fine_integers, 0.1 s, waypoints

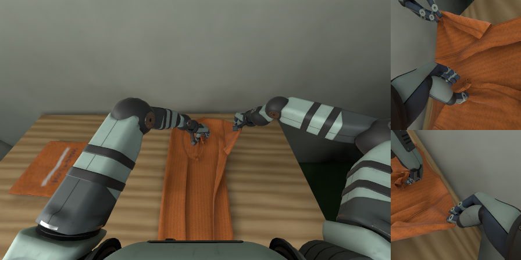R 571 -203 142, -1 -1 -100, 99 17 -1, 0, tips 13 31 105, 18 42 106, 3 43 107, -11 39 103. L 571 -39 50, -1 0 -100, -53 85 1, 35, tips 12 -16 104, 17 -63 105, 3 -63 105, -10 -64 102. Base. Head 0 52. Camera 131 -2 688, 61 0 -79, 0 -100 0
57104,-20336,14216,-20226,-23991,156,0,1254,3094,10514,1789,4218,10553,331,4309,10699,-1065,3884,10255,57076,-3878,4974,8680,-30080,-55,3500,1222,-1569,10403,1749,-6311,10531,299,-6348,10474,-1007,-6355,10212,0,0,0,-9,9061

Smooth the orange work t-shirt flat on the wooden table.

57126,-20436,14260,-20229,-23996,168,0,1944,7280,7852,1462,1633,9053,463,2709,9702,-1051,3906,10228,57120,-4140,4344,8870,-30026,2,3514,1199,-1554,10445,1746,-6386,10530,301,-6346,10477,-1012,-6333,10208,-45,2,0,16,9070
